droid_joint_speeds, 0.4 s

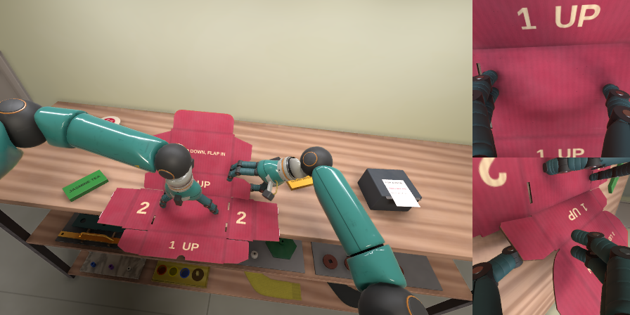R joints 76 59 -33 85 108 -71 -65, 593 -131 61, 7 76 -65, -13 65 74, 50, tips 0 -35 145, 12 33 146, -12 33 146. L joints 119 39 -84 102 -99 82 5, 497 -10 17, 20 3 -98, 9 -100 -1, 126, tips 0 75 145, 12 -74 147, -12 -76 146. Torso joints 354. Base. Camera 169 -205 578, 70 15 -70, 26 -96 6

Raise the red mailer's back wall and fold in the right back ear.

[0.05, 0.02, -0.10, 0.35, -0.09, 0.17, 0.36, 0.61, 0.000, 0.003, 0.000, 0.000, 0.000, 0.000, 0.000, 0.000, 0.000, -0.01, -0.01, 0.03, -0.10, 0.11, 0.01, -0.11, 0.06, 0.000, 0.000, 0.000, 0.000, 0.000, 0.000, 0.000, 0.003, 0.002, -0.001, 0.000, 0.000, 0.000]
